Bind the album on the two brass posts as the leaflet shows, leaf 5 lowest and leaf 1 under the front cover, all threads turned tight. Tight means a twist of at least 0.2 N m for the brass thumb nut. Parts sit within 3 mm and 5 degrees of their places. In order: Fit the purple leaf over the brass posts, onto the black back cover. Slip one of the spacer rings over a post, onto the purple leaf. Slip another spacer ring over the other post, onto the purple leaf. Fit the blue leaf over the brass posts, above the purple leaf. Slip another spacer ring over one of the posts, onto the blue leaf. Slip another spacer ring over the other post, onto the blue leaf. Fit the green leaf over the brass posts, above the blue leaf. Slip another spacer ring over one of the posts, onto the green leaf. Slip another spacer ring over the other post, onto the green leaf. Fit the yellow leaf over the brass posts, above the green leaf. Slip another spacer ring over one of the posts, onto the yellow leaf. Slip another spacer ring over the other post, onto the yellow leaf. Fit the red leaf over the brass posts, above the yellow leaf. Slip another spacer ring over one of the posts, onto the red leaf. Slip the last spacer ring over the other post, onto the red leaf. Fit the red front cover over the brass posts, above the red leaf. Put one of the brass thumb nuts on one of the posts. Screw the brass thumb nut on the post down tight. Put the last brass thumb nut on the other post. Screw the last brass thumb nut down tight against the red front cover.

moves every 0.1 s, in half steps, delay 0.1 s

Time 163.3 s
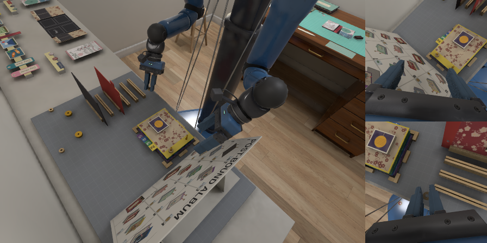C555 R476650395487587452403499525017e524604494 L521619319437577487519532593094e581611394

R566490406500464500500
R566488408500464500500
R567488410500464498500
R564488408500464498500
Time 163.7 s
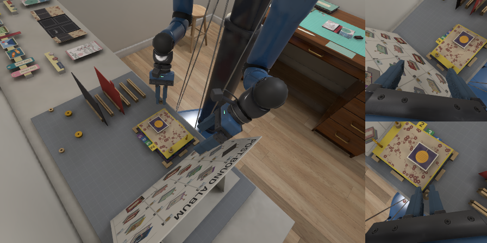C555 R491648374500587450400499499017e509610482 L521619319437577487519532593094e581611394

R564488408500464500500
R564488408500466500500
R563490411500466498500
R558490418500468498500
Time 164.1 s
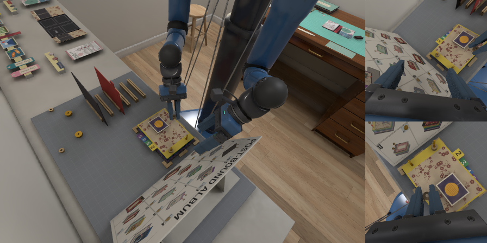C555 R505645354513587452404499472017e504612462 L521619319437577487519532593094e581611394

R551490430500472500500
R534492453500480500500
R518494473500490498500
R508498490
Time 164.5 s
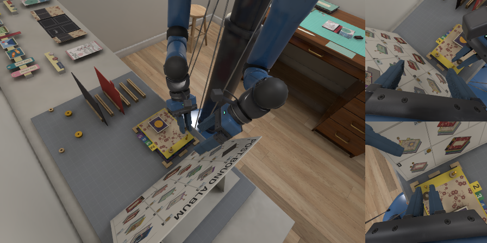C555 R515644340522587456411499455017e504611445 L521620319437577487519532593094e581611394

hold
hold
hold
hold
R500500498
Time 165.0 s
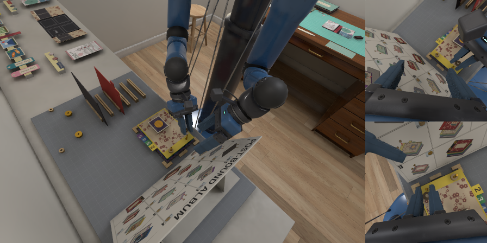C555 R515644340522587456411500455017e504611443 L521619319437577487519532593094e581611394

R501500498
R503500495
R504500493
R504500491
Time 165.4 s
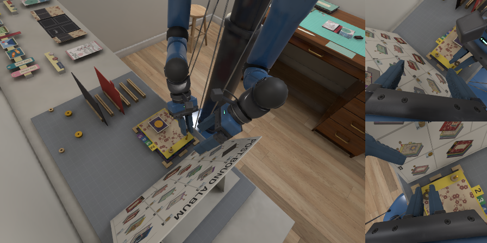C555 R516644339522587456411500455017e504611443 L521619319437577487519532593094e581611394

R504502491
R504504493
R502504493
R501506496
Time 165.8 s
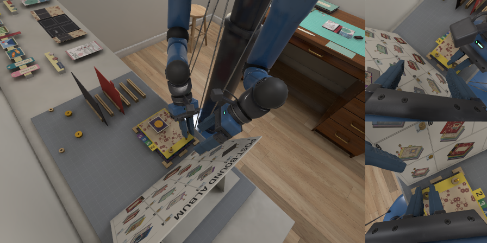C555 R517645337522587456411500455017e504610441 L521619319437577487519532593094e581611394

R502510500
R502510501
R500510500
R500510500
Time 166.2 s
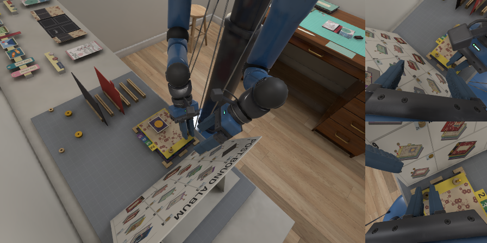C555 R517647336522587456411500455017e504610441 L521619319437577487519532593094e581611394

R500510500
R500510500
R500510500
R498510500
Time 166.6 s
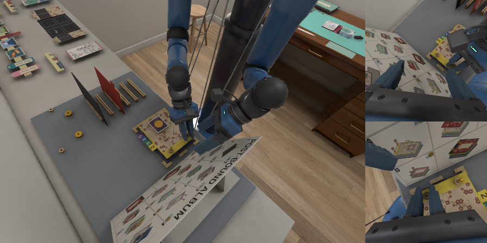C555 R517649336522587456411500455017e504610441 L521619319437577487519532593094e581611394

R498510500
R499510502
R498510500
R500512500
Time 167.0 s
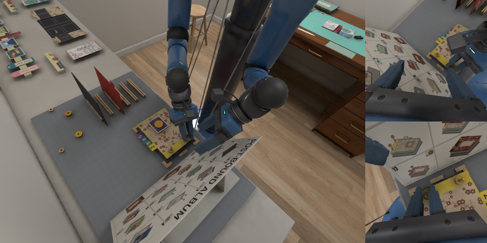C555 R517652336523587456411500455017e504611442 L521619319437577487519532593094e581611394

R500510500
hold
R498502500500500502511
hold
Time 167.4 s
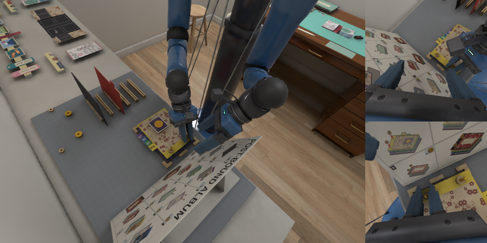C555 R517653336522587456411500455017e504611442 L521619319437577487519532593094e581611394

R498502500500500500500
hold
R500500500
hold
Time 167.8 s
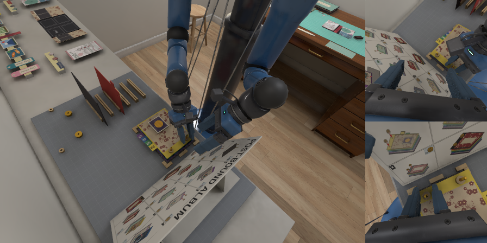C555 R517653336522587456411500455028e504611442 L521619319437577487519532593094e581611394

hold
hold
R500490500
R500480500
R497460503498498500500
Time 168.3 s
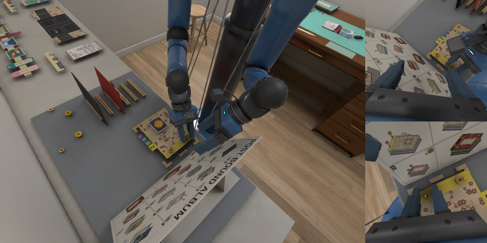C555 R517652336522587456411500455028e504611442 L521619319437577487519532593094e581611394

R491440506497496503540 L498500500500500500460
R477430516494494508540 L491500506502502500460
R459428526489490513540 L479502515504506501460
R441432537484484518540 L456508529507512504500
